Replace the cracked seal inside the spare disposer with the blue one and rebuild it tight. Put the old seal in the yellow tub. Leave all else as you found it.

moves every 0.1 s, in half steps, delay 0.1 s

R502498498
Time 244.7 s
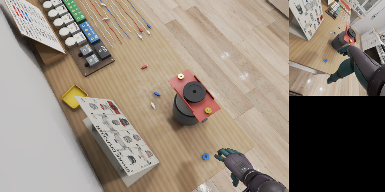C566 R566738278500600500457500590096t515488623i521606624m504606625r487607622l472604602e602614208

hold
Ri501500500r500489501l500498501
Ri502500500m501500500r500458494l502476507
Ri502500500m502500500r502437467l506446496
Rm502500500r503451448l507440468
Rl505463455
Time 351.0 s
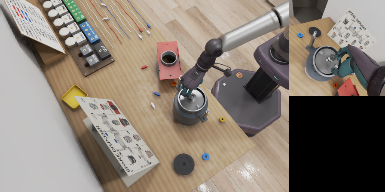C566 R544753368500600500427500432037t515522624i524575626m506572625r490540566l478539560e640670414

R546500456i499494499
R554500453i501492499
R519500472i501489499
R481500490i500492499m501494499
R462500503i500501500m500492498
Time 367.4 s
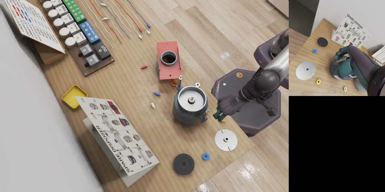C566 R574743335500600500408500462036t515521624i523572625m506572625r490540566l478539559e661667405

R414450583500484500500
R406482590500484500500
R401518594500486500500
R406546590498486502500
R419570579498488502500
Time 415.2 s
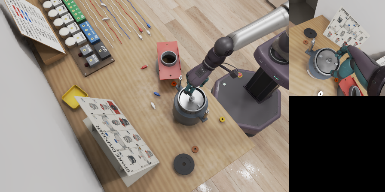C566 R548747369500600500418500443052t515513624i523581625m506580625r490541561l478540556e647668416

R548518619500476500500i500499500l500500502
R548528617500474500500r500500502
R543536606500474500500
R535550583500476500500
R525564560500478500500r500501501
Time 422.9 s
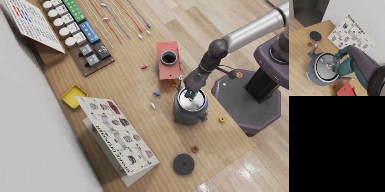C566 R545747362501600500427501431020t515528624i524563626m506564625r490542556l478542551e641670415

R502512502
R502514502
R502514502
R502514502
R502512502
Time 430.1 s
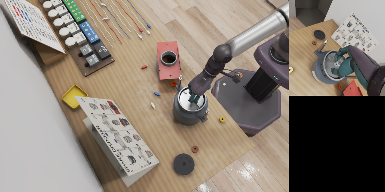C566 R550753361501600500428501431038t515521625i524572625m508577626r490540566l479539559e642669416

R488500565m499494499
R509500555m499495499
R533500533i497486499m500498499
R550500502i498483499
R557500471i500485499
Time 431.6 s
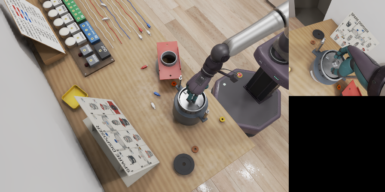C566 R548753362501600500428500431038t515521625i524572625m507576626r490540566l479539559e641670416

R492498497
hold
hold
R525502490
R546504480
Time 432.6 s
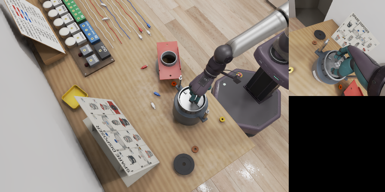C566 R551754361500600500428500431038t515521625i524572625m507576626r490540566l479539559e643669416

R457500556m499494499
R474500522m499491498
R492500481i498494499m499493498
R522500456i497491499m500499500
R544498454i498493499m500502501
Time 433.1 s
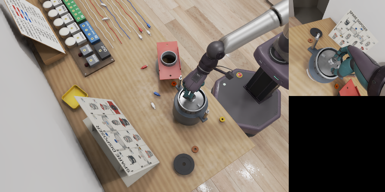C566 R545754364500600500427500431036t515521625i524574626m506570625r490540566l479539559e639670417

R548498476
R534498503i500501500
R500498524i501502500e506498501
R471498536
R458500548m500496498
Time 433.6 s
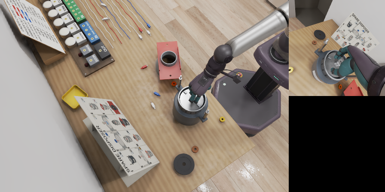C566 R551754361500600500428500431038t515521625i523571625m507576626r490540566l479539559e643669416

R457500556m499494498
R474500524m498491498
R491500483m498491498
R518500459i497491500m499497500
R540500455i497493500m500501501
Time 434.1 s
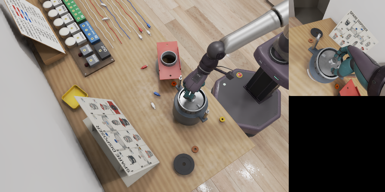C566 R545754364500600500427500431036t515521625i525575625m505570624r490540566l479539559e640670416

R548498476i499498500m501502501
R536498501i500501500m501500500
R500498524
R471498536i501501500m500498499
R457500550m500495499
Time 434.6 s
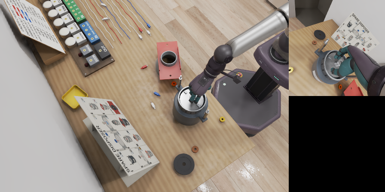C566 R551754361500600500428500431038t515521625i523572626m507577626r490540566l479539559e643669416

R457500556m499493498
R472500524m498490498
R485500485m499491497
R495500467i497491499m500498499
R500498476i497493499m500502501
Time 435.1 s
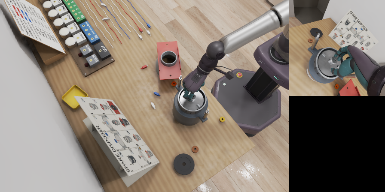C566 R545754364501600500428500431036t515521625i525574626m506569624r490540566l479539559e639670416

Ri499498500
Ri500501500m500502501
Ri501502500
hold
Rt500506500i500495500m500495500
R500502502i500495500
Rt500506500i500495500m500495500
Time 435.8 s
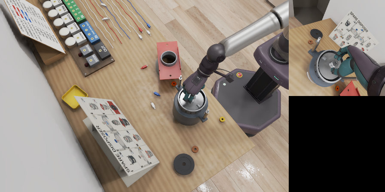C566 R545754362500600500427500431034t515522625i524571625m506571625r490540566l479539559e639671415

Rt500506500i500495500m500495500
Rt499503500i500495500m500495500
Rt499500499i500495500m500495500
Rt500508498i500497499m500497499
Rt502521493i499492497m499492496r500500498l500501498
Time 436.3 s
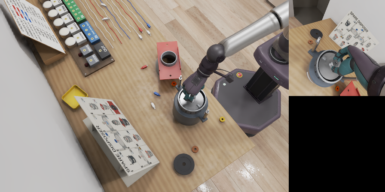C566 R545754362500600500427500431022t515526625i524564626m506564626r490540566l479539559e638671415

R504498502500510500500t503532488i498487495m499488493r500500497l501500497
R502498502500530500500t504534486i498485495m499486493r500500497l501500497
R502498500500548500500t503532487r500500497l501501498
R500498500500558500500r500500497l501500498
R500498502500562502500t504528489i497488496m500486494r500500497l500500498
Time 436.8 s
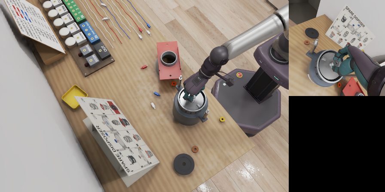C566 R545755361501600500417501445018t514530624i525562625m506564625r490540562l479540556e641670412

R500498504500564502500t507530488m500485493r500500497l500500498
R500498504500564502500t508532487i497488495m500484493l500500498
R500498504500564500500i497487495m499484493r500501497l500501498
R500498504500564500500
R500496504500564500500
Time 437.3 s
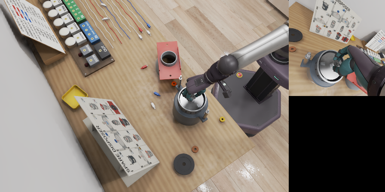C566 R545755361501600499401500486018t512530624i524562625m507565625r491541558l479540552e648672400

R499496506502554500500t510531487r499501499l500501499
hold
R501496506500518500500
R501496508t511531487m499482492r500502499
R501496508500504500500
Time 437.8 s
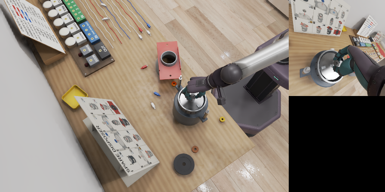C566 R545754361500600500401500513017t511530624i523561625m506565625r490542556l478541551e652675390

hold
Rt512531487
hold
R502498504500500500500
hold
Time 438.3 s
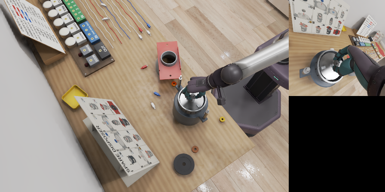C566 R545754361500600500401500513017t513530624i523561625m507565625r490543556l478541551e652675390

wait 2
R501498506t510527490i498489496m499484493
R501498508t504512497i499495499m499493498
R501496508t500499500i500501500m500501500
R501496508498498498500t500497500i500503500m500503500
R499498508500476498500t500496500i500504500m500504500
R500498504500452500500t501492500i499508500m500507500r500498504l500500502
R500500502498432500500i499509500m499504500r500499503l500499503
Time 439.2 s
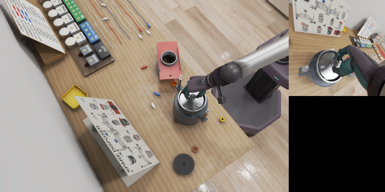C566 R545754362500600500400500507026t514526624i524566625m507569626r490543556l478541551e652675391

R502500502498424500500t501496500i500506500r500498507l501498506
R502496502498422500500i500501500r500499505
R502496502498422502500r500500504l500500503
R500494500498422502500i500499500r500500502l500500502
R500496500498424502500r500500502l500500502
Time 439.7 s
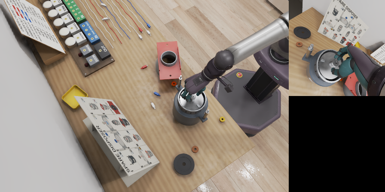C566 R545755362501600501410501456036t515521624i523572625m506573626r490541564l479540558e645670407

R500494500498444502500
Rr500499501
hold
hold
hold
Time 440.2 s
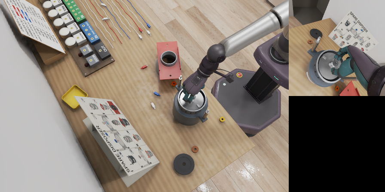C566 R545754362500600500427500431036t515521624i523572625m506573626r490540566l479539559e638671416

hold
R502500500t500505500i500496500m500494499
R502502500
Ri500496500m500495500
Rt500504500i500496500m500496500
R502500502i500496500m500496500
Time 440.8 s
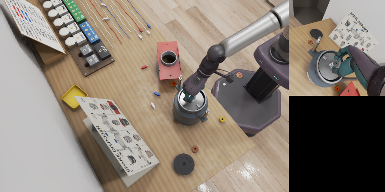C566 R545755361500600500427500431026t515526624i523568625m506566625r490540566l479539559e638671416

Rt500504500i500496500m500495500
Rt500499500i500496500m501500500
R502498502500504498500i500495500
R502500502500520498500t501506498i500498499m500496498
R502500502500540500500t502519495i499493497m499490496r500501498l500500498
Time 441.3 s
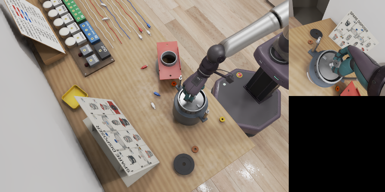C566 R545755361500600500426500432023t515526624i524563626m507565626r490540566l479539559e638671415

R504500502500554500500t503526492i498489496m499486495r500500497l501500497
R502498502500560500500t503522493i498490497m499487495r500500497
R502498502500562500500t505524492i498489496m499485494r500500497l501501498
R500498502500564500500t507526490i498487495m499483493r500500497l500500498
R500498504500564502500t510529488i497486495m499482492r500500497l500500498
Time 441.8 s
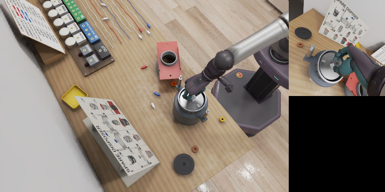C566 R545755361501600500407501464018t510531623i524562625m506565625r490540562l479540556e644670408

R500498504500564502500r500500497l500500498
R500496504502564502500t514529489r500501497l500501498
R502496502502562500500i497486495l500501498
R502496502500546500500
Rt517529488r499501499l500501498
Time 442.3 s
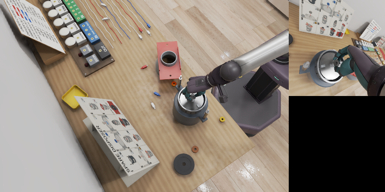C566 R545755361500600500400500509016t506532623i524561625m506564625r490541558l479541552e651675392

hold
Rt519529488m499482492r500501499
hold
Rt521529488i497486495r500501499
hold
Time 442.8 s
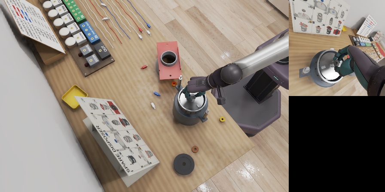C566 R545755361500600500401500513016t506532623i524561625m505564625r490542556l478542551e652675391

hold
Rt510515496i497492498m501492497
R500494498500500500500t497500500i499499500m501503501
R500478500500498500500t497498500i499501500m500506501
R500458504500494500500t499496499i500503499m500507500
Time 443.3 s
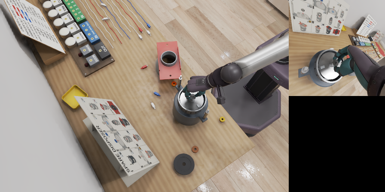C566 R545755362500600500401500514018t507530623i525564626m505563625r490542556l478542551e652675391

R494434520500486500500t502489500i500509499m500511500r500499502l500499501
R489422539500478500500t505478501i500522500m501521500r500497503l501497503
R480420565500468500500t506470501i499531501m501529500r500498506l501498505
R472426586500462500500t505469499i499531499m501530499
R467446601498456500500r500500503l500500502
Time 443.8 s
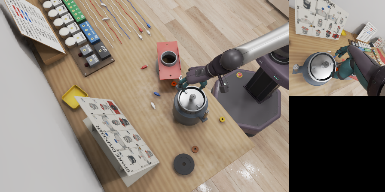C566 R542740370500600500400500497085t513498624i524598626m506598626r490540562l479539555e651670403

R462464611498454500500t502490499r500500502l500500502
R462484613500452500500m500502500r500500502
R464496611500450500500r500500502l500500502
R466510607500450502500r500500502l500500502
R467522603498450502500r500500502e448510542
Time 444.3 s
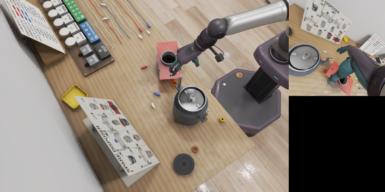C566 R535736390501600500406501467096t515488623i524605624m506607625r490540564l478539558e646668414

R467536600498450502500l501500501e440516539
R468550594500450500500
R470562590500450500500
R472572590500452502500
R472580590500452502500
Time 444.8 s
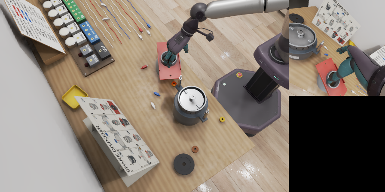C566 R528745409501600500423501437096t515488623i524605624m506606625r490540566l479539559e634671423

R472586590500452502500
R473588584500456500500
R478588572498464500500
R485578553498474500500
R491564531500482500500
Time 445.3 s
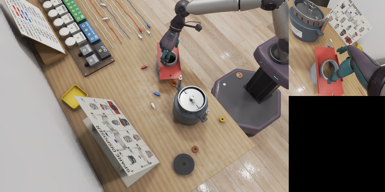C566 R522763426501600500445500416096t515488623i524605624m506606625r490540566l479539559e617681434

R497542516
hold
R502506502500498502500
hold
hold
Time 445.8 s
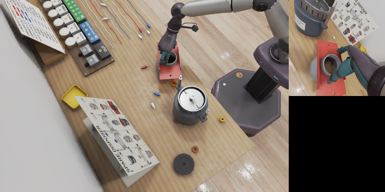C566 R521770429500600500451500413096t515488623i524605624m506606625r490540566l479539559e612686438

R502498500500500500500
R504506498
R504518498500502500500
R504530498
R502536498
R502530500
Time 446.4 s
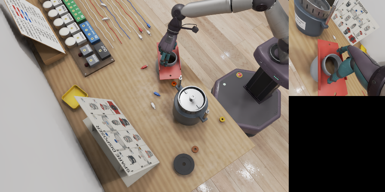C566 R521773429500600500450500413096t515488623i524605624m506606625r490540566l479539559e611687438

hold
hold
hold
hold
R502500500t500504501i500493501m500495500
R502500502i500492501
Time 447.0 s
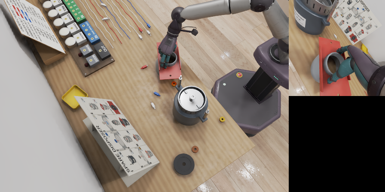C566 R521777429500600500450500413096t515488623i524605624m506606625r490540566l479539559e610688438

Rt500504501i500493501m500495500
Rt500506500i500495500m500495500
Rt500506500i500495500m500495500
Rt500505500i500501500m500495500
Rt500501500m500495500
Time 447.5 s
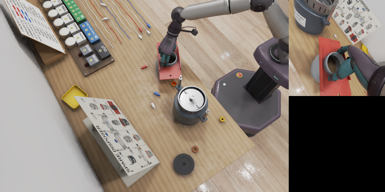C566 R521777429500600500450500413085t515496624i524596625m506598625r490540566l479539559e610688438

R502498500m500495500
Rt500511501i499494500
Rt501532499i499484501m500486499r500500498l500500498
Rt503550493i498475500m500477497r500500497
R502496500t503554491i498473500m500474497r500500497l501500497
R502488498t503553489i498472499m500472496r500500497
R502476496r500500497l501501498
